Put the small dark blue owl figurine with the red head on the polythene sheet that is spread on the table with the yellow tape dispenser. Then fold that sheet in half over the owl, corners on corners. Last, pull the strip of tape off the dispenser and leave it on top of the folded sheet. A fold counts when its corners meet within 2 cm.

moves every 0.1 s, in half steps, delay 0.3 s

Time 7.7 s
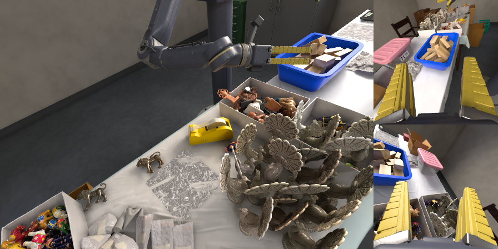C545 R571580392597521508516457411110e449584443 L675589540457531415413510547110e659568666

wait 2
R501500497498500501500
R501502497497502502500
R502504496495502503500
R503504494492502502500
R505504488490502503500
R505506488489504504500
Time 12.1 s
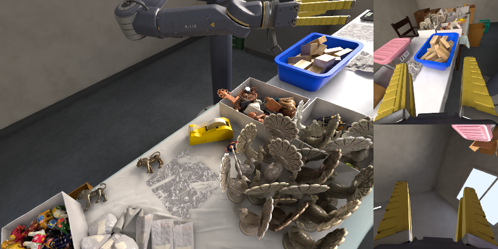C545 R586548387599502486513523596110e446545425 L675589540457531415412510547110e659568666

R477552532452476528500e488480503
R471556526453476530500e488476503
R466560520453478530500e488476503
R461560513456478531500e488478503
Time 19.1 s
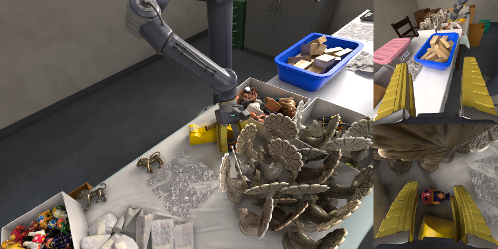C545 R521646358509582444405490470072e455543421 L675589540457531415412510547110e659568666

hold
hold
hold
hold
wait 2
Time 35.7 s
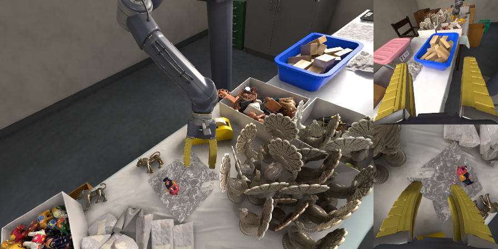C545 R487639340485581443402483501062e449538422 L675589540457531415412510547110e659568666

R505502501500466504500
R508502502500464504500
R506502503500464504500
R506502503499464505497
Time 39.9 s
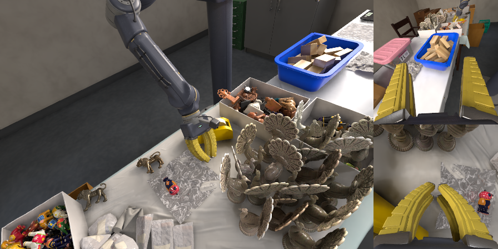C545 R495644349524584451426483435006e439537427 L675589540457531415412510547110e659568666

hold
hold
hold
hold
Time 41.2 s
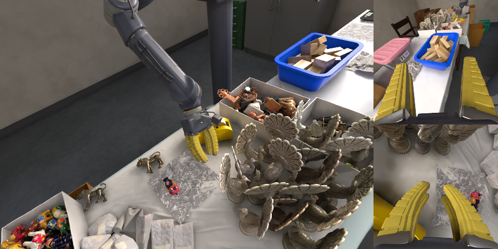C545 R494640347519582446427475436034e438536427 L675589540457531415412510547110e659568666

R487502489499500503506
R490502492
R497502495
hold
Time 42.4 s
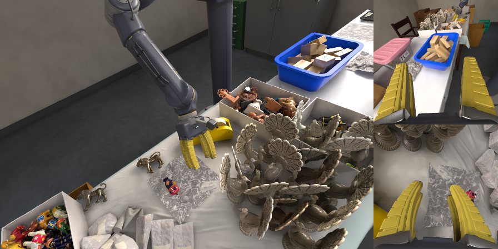C545 R490641343519582446427475436061e439536427 L675589540457531415412510547110e659568666

R494502490511500487528
R492508491512500486500
R491512489514500485500
R494514490515500482500
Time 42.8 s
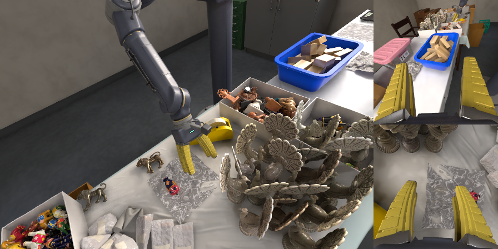C545 R489642341526584453426487434087e440535426 L675589540457531415412510547110e659568666

R496518493510500485500
R498522497505500492500
R499520498
R499514498
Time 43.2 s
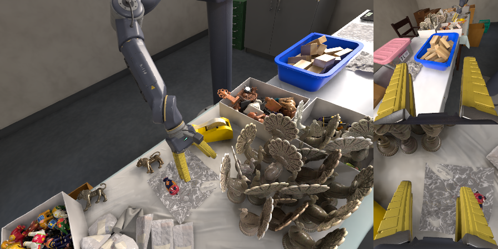C545 R487644339536585462425502434099e441542427 L675589540457531415412510547110e659568666

R500506500
R503504505
R507504508502498499500
R512502512
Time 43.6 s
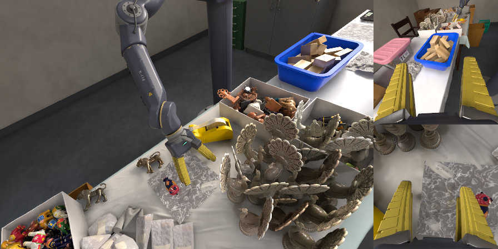C545 R487647338538585463425504434099e443546427 L675589540457531415412510547110e659568666

R517502513
R518502515
R518502515
R516502516
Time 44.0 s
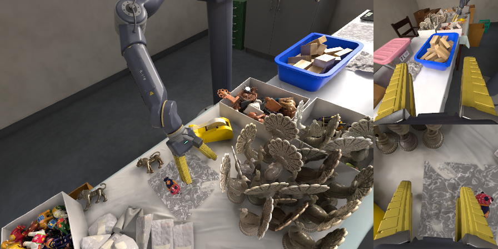C545 R488647340538585463425504434100e442546427 L675589540457531415413510547110e659568666

R512502512
R510502508
R506502506500500500500
R503500505499500503494
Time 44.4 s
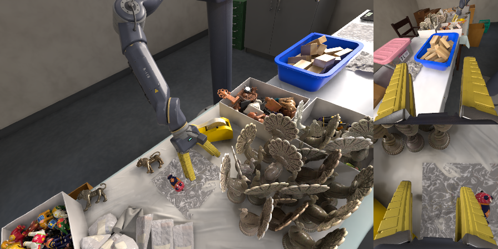C545 R491648343538585463425504434100e442544427 L675589540457531415412510547110e659568666

R500494507496500509500
R498488508495502515490
R497484511494502517500e504460491
R497484511493500520492e500470496
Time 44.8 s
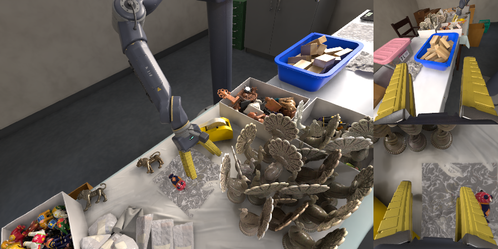C545 R492648344536585462425502434099e442543426 L675589540457531415412510547110e659568666

R497488506495500515500
R499492503496500509500
hold
hold
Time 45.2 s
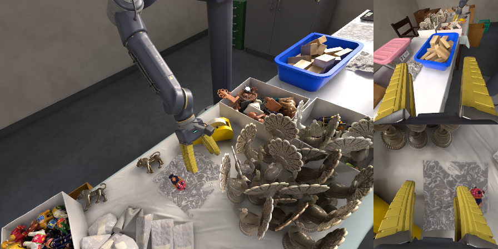C545 R491644346525587458426489434088e442535425 L675589540457531415413510547110e659568666

hold
R497502502
R495504503498498501495
R489508504497496502500
R487510505496496500478
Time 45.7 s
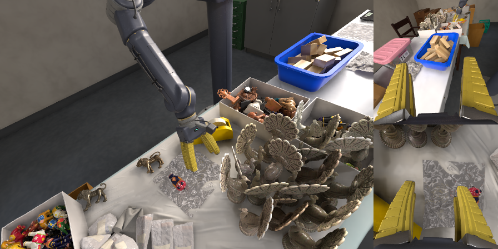C545 R491644346522587457426486434088e442534425 L675589540457531415413510547110e659568666

R485508502496496500500
R487504498497498502463
R492500498496498505500
R496500498496500505480
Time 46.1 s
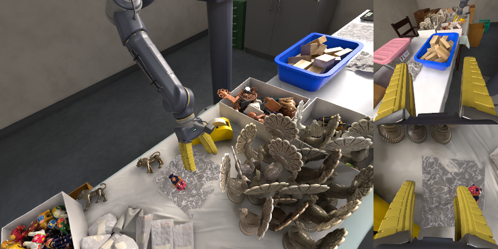C545 R489645347522587455427484433087e441535426 L675589540457531415412510547110e659568666

hold
R499500498498500501500
hold
R500500500498500501500
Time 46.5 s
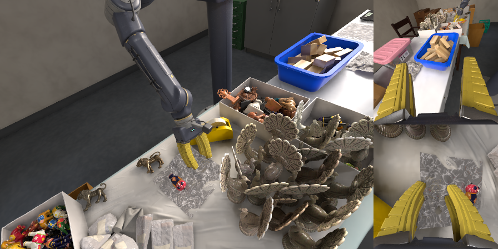C545 R487646347521586453429481433046e440535426 L675589540457531415412510547110e659568666

hold
hold
hold
R500500500499500503494
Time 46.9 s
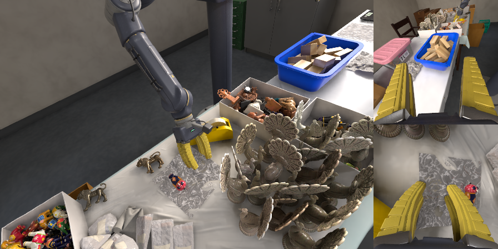C545 R487646346520585452429479433046e440536426 L675589540457531415412510547110e659568666

R500500500498500504480
R502500499496500505500
R501500497494500506468
R503498498492500507500
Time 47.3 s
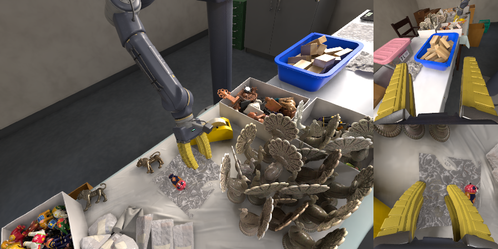C545 R487646346520585452429478433046e440536426 L675589540457531415412510547110e659568666

R503498501492500507486
R502498499494500506500
hold
hold
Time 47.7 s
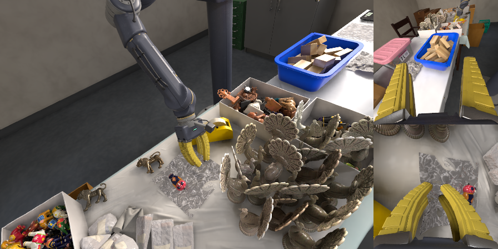C545 R488645346516584448430473434014e440537426 L675589540457531415413510547110e659568666

hold
R500500500500500500491
hold
hold
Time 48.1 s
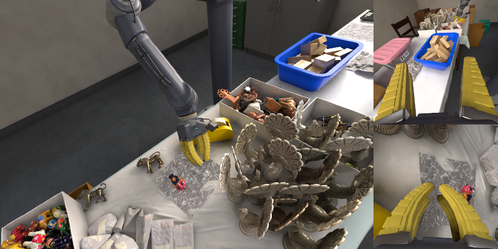C545 R488645346514583446431469435009e440537427 L675589540457531415412510547110e659568666

hold
hold
hold
hold
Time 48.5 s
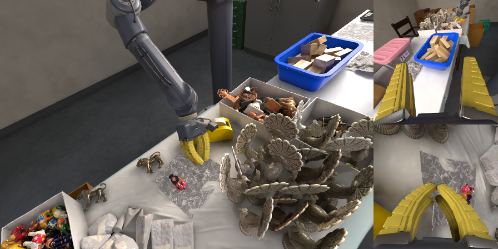C545 R488645346514583446431469435000e440537427 L675589540457531415412510547110e659568666

hold
hold
hold
hold
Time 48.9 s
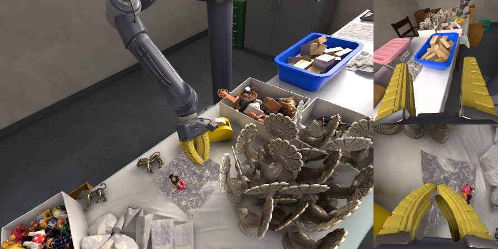C545 R488645346514583446431469435000e440537427 L675589540457531415412510547110e659568666

hold
hold
hold
hold
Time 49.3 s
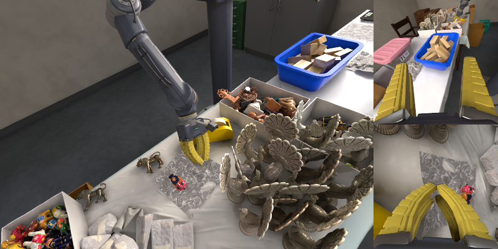C545 R488645346514583446431469435000e440537427 L675589540457531415412510547110e659568666

hold
hold
hold
hold
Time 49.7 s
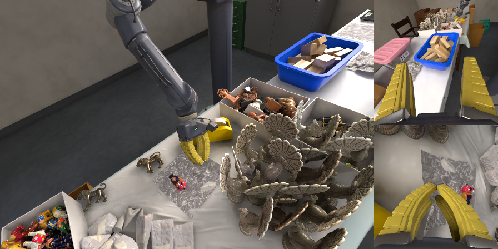C545 R488645346514583446431469435000e440537427 L675589540457531415412510547110e659568666

hold
hold
hold
hold
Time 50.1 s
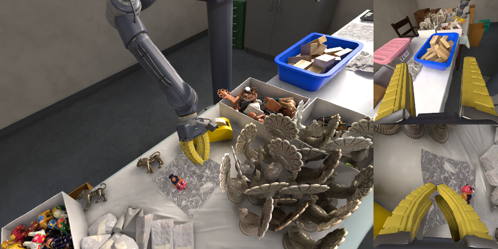C545 R488645346514583446431469435000e440537427 L675589540457531415412510547110e659568666

hold
hold
hold
hold
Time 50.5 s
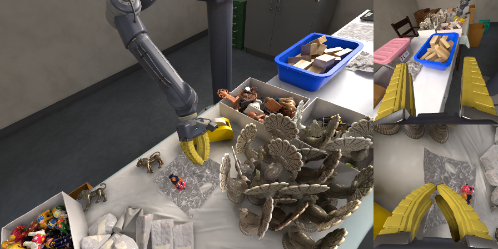C545 R488645346514583446431469435000e440537427 L675589540457531415412510547110e659568666

hold
hold
hold
hold
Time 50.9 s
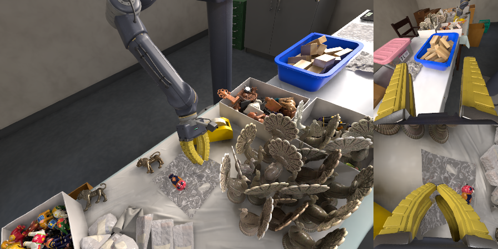C545 R488645346514583446431469435000e440537427 L675589540457531415412510547110e659568666

hold
hold
hold
hold
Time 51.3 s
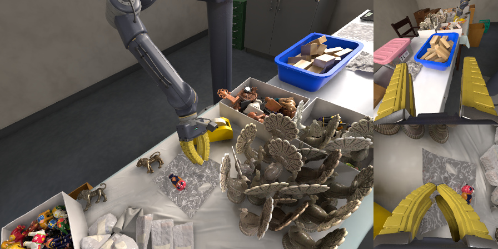C545 R488645346514583446431469435000e440537427 L675589540457531415412510547110e659568666

hold
hold
hold
hold
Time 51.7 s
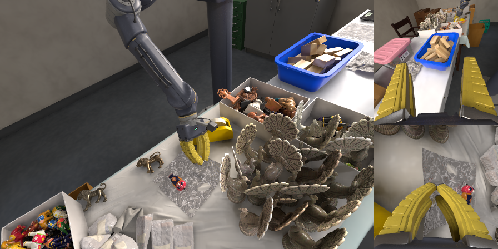C545 R488645346514583446431469435000e440537427 L675589540457531415412510547110e659568666

hold
hold
hold
hold
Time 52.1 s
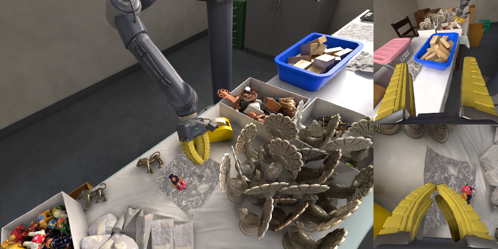C545 R488645346514583446431469435000e440537427 L675589540457531415412510547110e659568666

hold
hold
hold
hold
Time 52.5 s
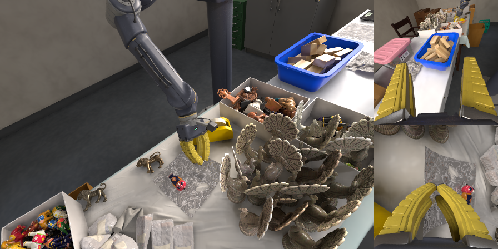C545 R488645346514583446431469435000e440537427 L675589540457531415412510547110e659568666

hold
hold
hold
hold
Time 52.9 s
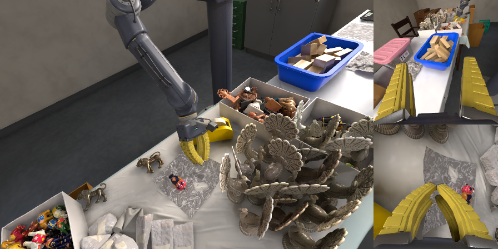C545 R488645346514583446431469435000e440537427 L675589540457531415412510547110e659568666

hold
hold
hold
hold
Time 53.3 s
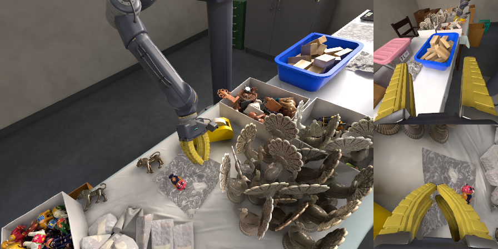C545 R488645346514583446431469435000e440537427 L675589540457531415412510547110e659568666

hold
hold
hold
hold
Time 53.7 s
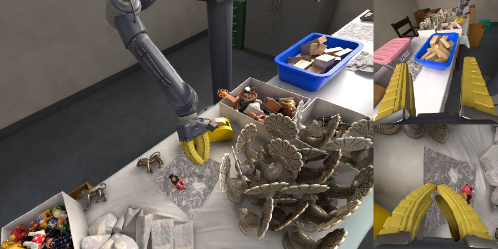C545 R488645346514583446431469435000e440537427 L675589540457531415412510547110e659568666

hold
hold
hold
hold
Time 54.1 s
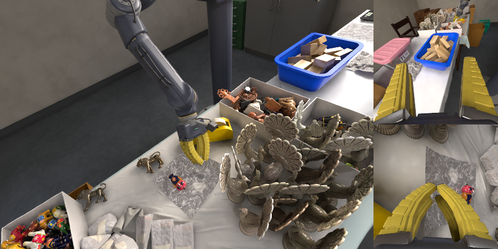C545 R488645346514583446431469435000e440537427 L675589540457531415412510547110e659568666

hold
hold
hold
hold
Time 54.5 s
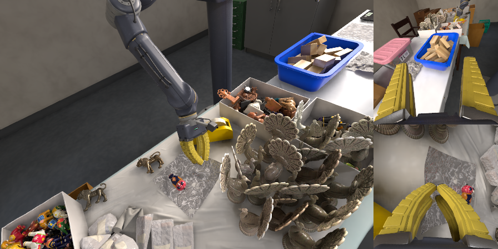C545 R488645346514583446431469435000e440537427 L675589540457531415412510547110e659568666

hold
hold
hold
hold
